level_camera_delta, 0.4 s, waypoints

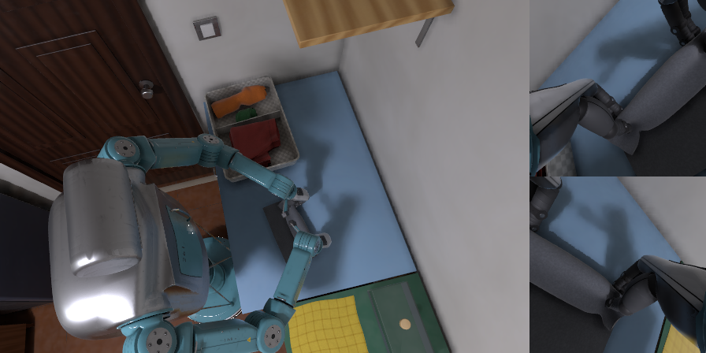R 92 1216 200, -28 95 -9, 91 30 30, 8, tips 15 28 125, 21 51 125, 4 51 126. L 24 1217 363, -29 95 -9, -90 -30 -31, 9, tips 16 -25 126, 21 -49 125, 5 -49 126. Base. Camera 2044, -7 93 37, 100 7 0

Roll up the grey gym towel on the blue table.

R513494503510499470492t503531489i498482492m501488494 L516493506510500470491t502465488i497519491m500510494 B500500500
